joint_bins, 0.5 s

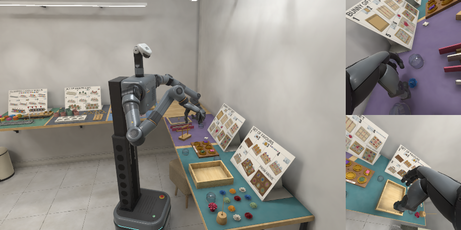R joints 18 48 -12 144 42 -101 40, 469 -190 352, -1 -1 -100, 98 21 -1, 63, tips 17 7 124, 27 86 125, 6 86 125, -13 40 66. L joints 11 84 -44 68 144 -40 -81, 432 589 54, 1 -1 -100, -86 51 -1, 25, tips 17 -18 108, 26 -74 109, 6 -44 75, -13 -40 66. Torso joints 785. Base. Camera 652 -1449 871, -23 91 -35, 97 24 -1

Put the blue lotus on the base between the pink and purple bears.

129 128 127 128 128 128 128 166 128 128 128 128 128 128 128 128 128 128 128 128 128 122 129 119 125 126 127 67 128 128 128 128 128 128 128 128 128 128 128 128 128 128 128 128
